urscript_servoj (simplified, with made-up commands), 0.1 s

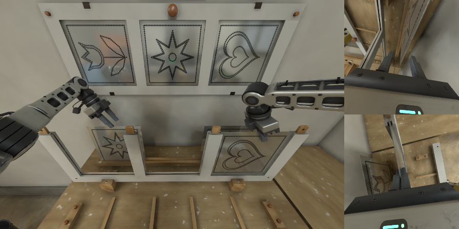R joints 116 47 -125 96 85 -93 -47, 469 -360 1062, 0 -48 -88, -100 -1 0, 2. L joints 80 32 -59 34 93 -97 -88, 596 293 1047, 1 -48 -88, 100 0 0, 46. Torso joints 483. Base. Head 0 32. Camera 129 0 1379, 85 0 -52, 0 -100 0
right: servoj([2.0259, 0.8247, -2.1815, 1.6812, 1.4829, -1.6246, -0.8149])
right: rq_move(251)
left: servoj([1.4000, 0.5599, -1.0240, 0.5983, 1.6145, -1.6917, -1.5350])
left: rq_move(149)
set_torso([0.483])
set_base([0.000, 0.000, 0.0000])
set_head([0.0005, 0.5519])

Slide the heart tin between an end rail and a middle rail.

right: servoj([2.0282, 0.8255, -2.1819, 1.6842, 1.4831, -1.6255, -0.8132])
right: rq_move(195)
left: servoj([1.4002, 0.5605, -1.0238, 0.5996, 1.6147, -1.6924, -1.5342])
